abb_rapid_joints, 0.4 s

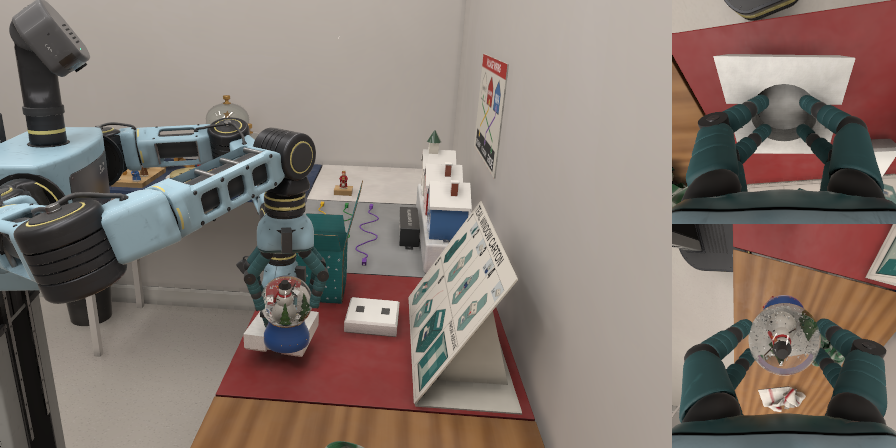R joints 107 56 -91 100 -79 101 -138, 475 -258 1061, 0 0 -100, 100 5 0, 65, tips 19 -40 131, 19 41 131, -19 41 131, -19 -40 131. L joints 96 10 -109 84 97 -73 -35, 465 -13 879, 1 0 -100, 30 95 1, 31, tips 19 23 131, 19 -23 131, -19 -23 131, -19 23 131. Torso joints 680. Base. Camera 481 -1045 1466, 8 94 -34, 100 -8 2
T_ROB_R: MoveAbsJ [107.1,55.8,-91.2,99.8,-78.6,101.0,-137.9], vmax, fine, tool0;
T_ROB_R: g_MoveTo 64.5;
T_ROB_R: Set_thumb [18.8,-39.5,130.5];
T_ROB_R: Set_index [18.6,41.2,131.3];
T_ROB_R: Set_middle [-18.6,41.2,131.3];
T_ROB_R: Set_ring [-18.6,-39.8,131.0];
T_ROB_L: MoveAbsJ [96.0,9.8,-109.2,84.4,97.4,-72.6,-34.8], vmax, fine, tool0;
T_ROB_L: g_MoveTo 30.6;
T_ROB_L: Set_thumb [18.5,23.5,131.2];
T_ROB_L: Set_index [18.6,-23.3,131.1];
T_ROB_L: Set_middle [-18.6,-22.6,130.8];
T_ROB_L: Set_ring [-18.6,22.7,131.0];
Set_torso [679.9];
Set_base [0.0,0.0,0.0];

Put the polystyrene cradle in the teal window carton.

T_ROB_R: MoveAbsJ [106.9,55.9,-91.3,100.0,-78.8,100.7,-137.8], vmax, fine, tool0;
T_ROB_R: g_MoveTo 49.6;
T_ROB_R: Set_thumb [18.7,-15.5,126.0];
T_ROB_R: Set_index [18.6,5.6,123.3];
T_ROB_R: Set_middle [-18.6,5.6,123.3];
T_ROB_R: Set_ring [-18.6,-4.7,122.3];
T_ROB_L: MoveAbsJ [107.1,11.8,-99.5,84.4,106.9,-86.0,-36.7], vmax, fine, tool0;
T_ROB_L: g_MoveTo 46.6;
T_ROB_L: Set_thumb [19.5,30.5,131.2];
T_ROB_L: Set_index [18.6,-32.2,132.0];
T_ROB_L: Set_middle [-18.6,-34.7,131.8];
T_ROB_L: Set_ring [-18.6,31.8,132.0];
Set_torso [683.9];
Set_base [0.0,0.1,0.0];
